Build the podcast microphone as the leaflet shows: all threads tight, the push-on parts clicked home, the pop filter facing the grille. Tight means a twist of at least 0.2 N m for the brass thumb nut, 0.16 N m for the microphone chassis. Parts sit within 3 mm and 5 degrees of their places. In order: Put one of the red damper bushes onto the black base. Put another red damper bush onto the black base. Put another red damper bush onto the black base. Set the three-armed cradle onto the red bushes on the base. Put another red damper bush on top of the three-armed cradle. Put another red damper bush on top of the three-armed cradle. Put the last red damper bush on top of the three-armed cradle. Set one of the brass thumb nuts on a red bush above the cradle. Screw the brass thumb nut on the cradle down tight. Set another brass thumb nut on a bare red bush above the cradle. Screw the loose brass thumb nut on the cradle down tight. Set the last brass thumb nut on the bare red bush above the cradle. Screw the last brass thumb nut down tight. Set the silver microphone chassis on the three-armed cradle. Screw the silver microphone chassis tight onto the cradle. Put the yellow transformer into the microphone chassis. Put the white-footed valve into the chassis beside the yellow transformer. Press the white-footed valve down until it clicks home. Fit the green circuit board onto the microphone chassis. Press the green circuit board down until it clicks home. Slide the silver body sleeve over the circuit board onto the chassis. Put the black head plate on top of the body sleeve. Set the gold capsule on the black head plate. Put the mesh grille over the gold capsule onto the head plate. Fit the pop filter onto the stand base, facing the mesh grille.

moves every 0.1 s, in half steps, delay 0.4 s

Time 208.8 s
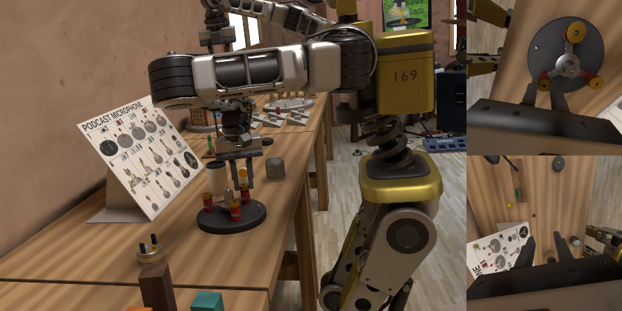C517 R488531603500600506600500491037e553499621 L495595501500600500401500510024e473518436

L502498501500608500500
L502498501500608500500
L502498501500606500500
L502498501500606500500
L502498501500606500500
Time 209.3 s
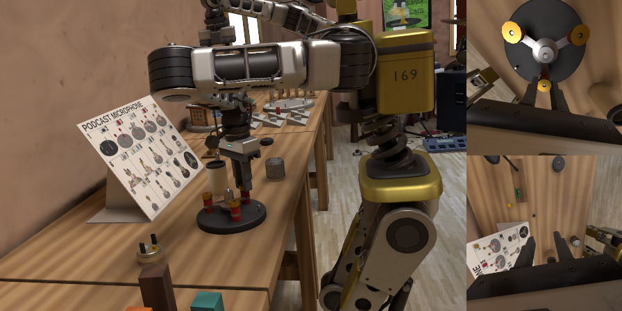C517 R488531603500600506600500491037e553498621 L495595501500600500453500588024e473515437

L502498501500606500500e501488504
L502498501500606500500
L502498501500608500500
L502498501500608500500
L502498501500606500500e501490504
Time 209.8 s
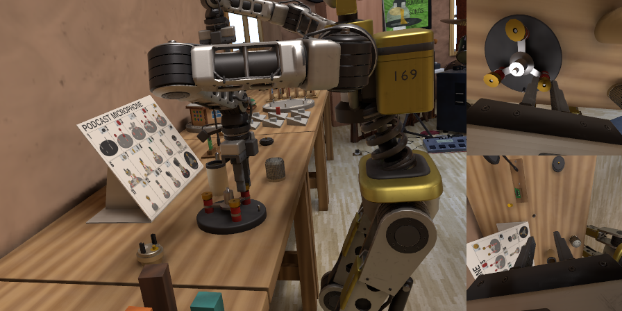C517 R488531603500600506600500491037e553498621 L495595501500600500547500588024e473514438

L500498500500598500500
L500498500500562500500
L500498500500524500500
hold
hold
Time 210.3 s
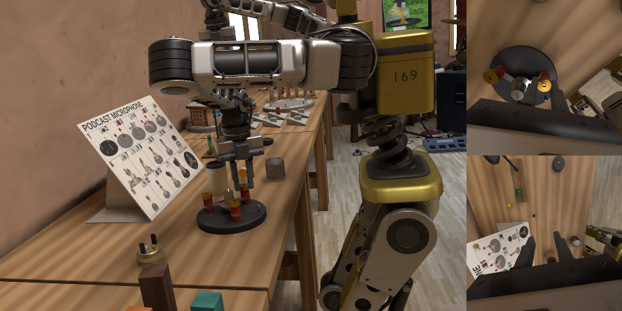C517 R488531603500600506600500491037e553499621 L495595502500600500600500509024e473512439

hold
hold
L500496500
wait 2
L500496500500500500511
hold
L501498498
hold
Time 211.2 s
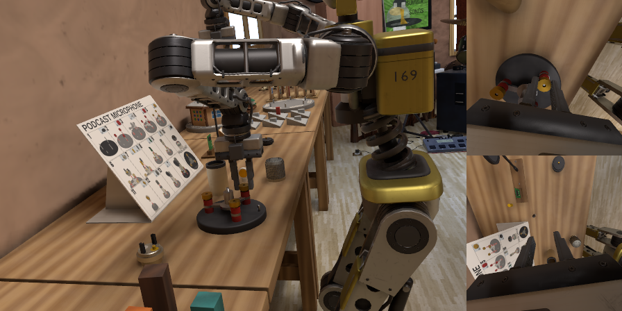C517 R488531603500600506600500491037e553499621 L495595502500600500598500481024e474511439

L500500500500476500500
L500500500500434500500
L500500500500404500500e500502500
L500500500500396500500
L500500500500394500500
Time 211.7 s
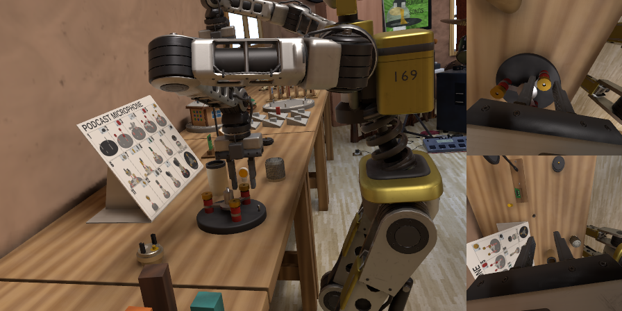C517 R488531603500600506600500491037e553499621 L495595501500600500598500481035e474511439

L500502500500394500500
L500500500500394500500e499504496
L500500500502394501500
L500500500502394501500
L500500500501394498500
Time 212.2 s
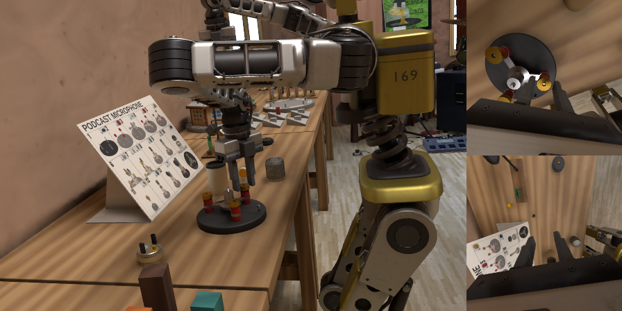C517 R488531603500600506600500491037e553499621 L495595501500600500576500565035e473512438

L500500500501394498500e499504496
L500500500500394500500
L500500500500394500500
L500500500500394500500
L500500500500394500500e499504496
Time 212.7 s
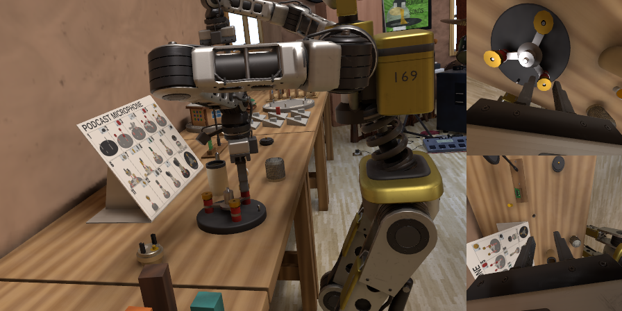C517 R488531603500600506600500491037e553499621 L495595501500600500488500599035e473515437

L500500500500394500500
L500500500500394500500
L500500500500392500500
L500500500500392500500e500504500
L500500500500394500500
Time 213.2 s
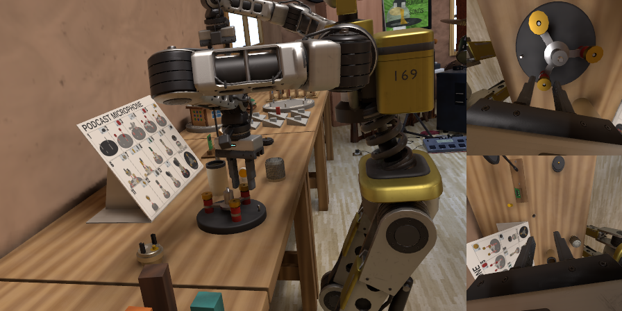C517 R488531603500600506600500491037e553498621 L495595501500600500411500545035e473516437

L500500500500394500500
L500500500500394500500
L500500500500394500500e501508498
L502500501500394500500
L500500500500394500500
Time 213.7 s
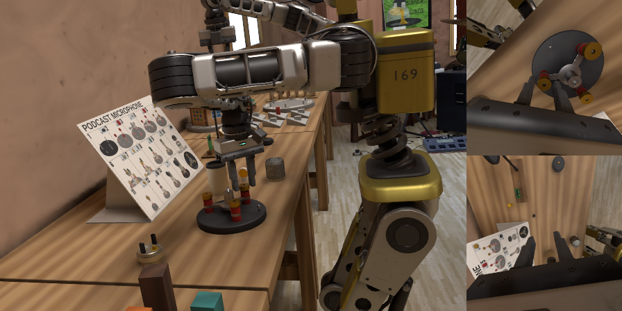C517 R488531603500600506600500491037e553498621 L495595501500600500413500451035e473518436

L500500500500394500500
L500500500500394500500e501510498
L500500500500394500500
L500500500500418500500
L500500500500458500500
